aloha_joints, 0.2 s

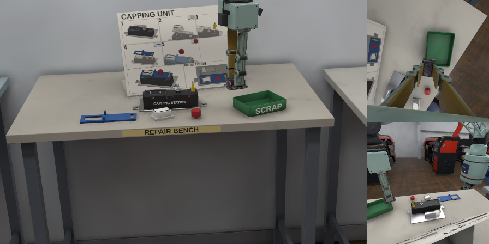R joints -26 68 52 0 62 7, 961 459 108, -3 -1 -100, 33 -94 0, 30. Torso joints 258. Camera 725 -1383 702, 3 93 -37, 100 -5 -4
[-0.456, 1.182, 0.909, 0.009, 1.082, 0.114, 0.17, 0.258]

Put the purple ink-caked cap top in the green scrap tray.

[-0.432, 1.267, 0.739, -0.004, 1.138, 0.044, 0.00, 0.258]
